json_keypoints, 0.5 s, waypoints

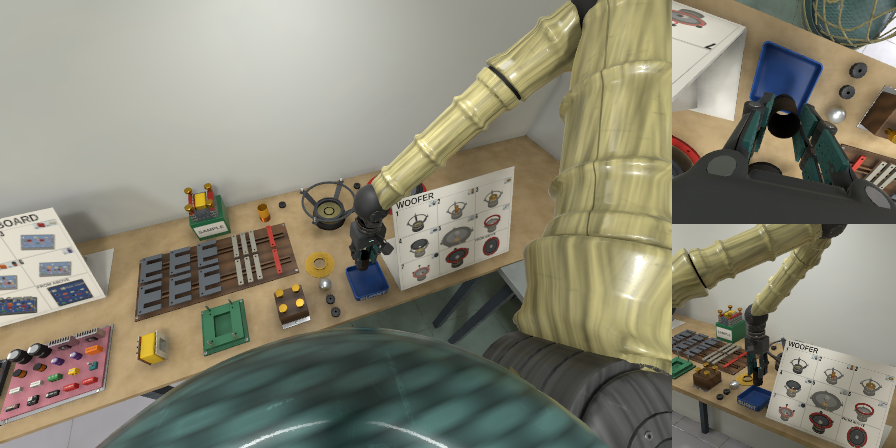R 513 -248 127, 1 0 -100, -3 100 0, 36. Base. Head -19 52. Camera 121 -25 845, 58 -20 -79, -33 -94 0
{"arm": {"points": [511.7, -248.0, 247.0, 513.8, -275.4, 126.9, 512.1, -219.7, 127.1]}, "base": [0.0, 0.0, 0.000], "head": [-0.334, 0.908]}

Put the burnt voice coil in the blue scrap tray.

{"arm": {"points": [484.6, -250.9, 241.4, 486.2, -276.5, 121.3, 484.6, -224.7, 121.4]}}
